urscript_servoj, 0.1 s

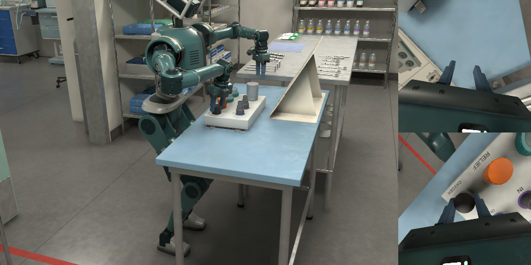R joints 78 61 -83 132 -82 88 -79, 286 -186 81, -22 13 -97, 50 87 0, 42. L joints 88 76 -85 124 -89 92 -88, 361 318 116, 0 -1 -100, -71 71 -1, 43. Torso joints 376. Base. Camera 918 -1915 728, -36 85 -38, 93 37 -3
servoj([1.3624, 1.0627, -1.4517, 2.3067, -1.4340, 1.5405, -1.3810]) # right
rq_move(159) # right
servoj([1.5309, 1.3350, -1.4798, 2.1594, -1.5465, 1.6117, -1.5342]) # left
rq_move(155) # left
set_torso([0.376])
set_base([0.000, 0.000, 0.0000])

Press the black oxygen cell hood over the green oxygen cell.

servoj([1.3614, 1.0632, -1.4515, 2.3056, -1.4329, 1.5400, -1.3826]) # right
rq_move(182) # right
servoj([1.5295, 1.3353, -1.4808, 2.1598, -1.5479, 1.6100, -1.5342]) # left
